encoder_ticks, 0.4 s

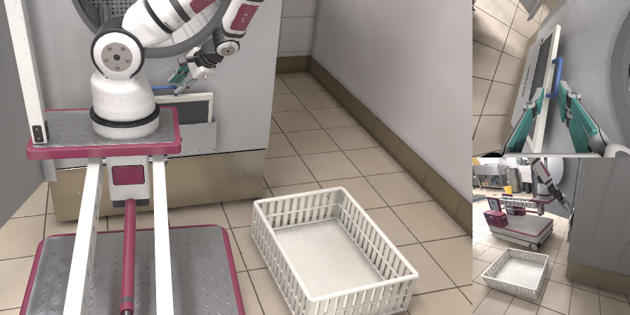R joints 94 51 48 137 23 18 -13, 687 -146 563, 45 53 -72, 74 23 63, 25. Torso joints 97. Camera -725 -76 1182, 83 -16 -53, -16 -99 5
3122,2624,2594,3602,2305,2258,1905,25,97

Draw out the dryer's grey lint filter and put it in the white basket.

3111,2604,2613,3635,2373,2235,1973,25,97
